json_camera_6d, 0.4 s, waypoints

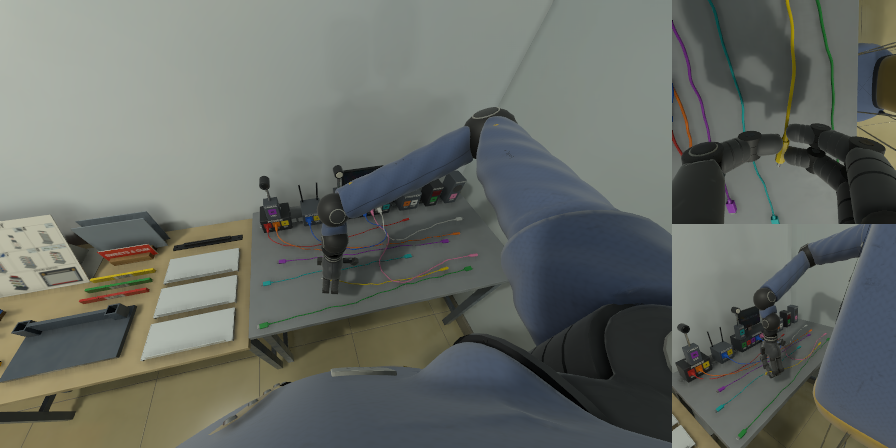R -21 211 845, -7 63 77, -3 77 -63, 2, tips 0 -13 158, 15 12 158, -15 11 160. Base. Head -12 50. Camera 1624, 0 -64 -77
{"arm": {"position": [-0.021, 0.211, 0.845], "rotation": [0.997, 0.064, 0.037, -0.026, 0.775, -0.632], "gripper": 0.002, "thumb": [0.000, -0.013, 0.158], "index": [0.015, 0.012, 0.158], "middle": [-0.015, 0.011, 0.160]}, "base": [0.000, 0.000, 0.000], "head": [-0.210, 0.874]}

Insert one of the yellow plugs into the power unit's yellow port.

{"arm": {"position": [-0.095, 0.143, 0.878], "rotation": [0.869, 0.421, -0.260, -0.485, 0.619, -0.618], "gripper": 0.000, "thumb": [0.000, 0.006, 0.145], "index": [0.015, -0.002, 0.151], "middle": [-0.015, -0.007, 0.149]}, "base": [0.000, 0.000, 0.000], "head": [-0.210, 0.874]}
